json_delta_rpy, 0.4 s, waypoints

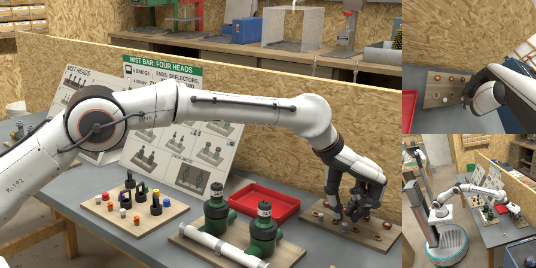R 822 -332 65, 0 1 -100, 91 -42 0, 13, tips 21 49 177, 34 84 178, 9 84 178, -14 57 94, -31 56 84. Base. Camera 16 -784 581, 59 73 -35, 77 -63 0

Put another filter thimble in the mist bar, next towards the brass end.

{"arm": {"position": {"x": 2.2, "y": 4.4, "z": -23.7}, "rotation": {"roll": 0.0, "pitch": 0.0, "yaw": 0.1}, "thumb": {"thumb_x": 0.1, "thumb_y": 0.3, "thumb_z": 0.0}, "index": {"index_x": 0.0, "index_y": 0.8, "index_z": 0.1}, "middle": {"middle_x": 0.0, "middle_y": 0.4, "middle_z": 0.6}, "ring": {"ring_x": -0.1, "ring_y": 0.4, "ring_z": -0.4}, "little": {"little_x": 0.1, "little_y": 0.5, "little_z": -0.5}}, "base": {"forward": 0.1, "left": -0.1, "turn_left": 0.0}}
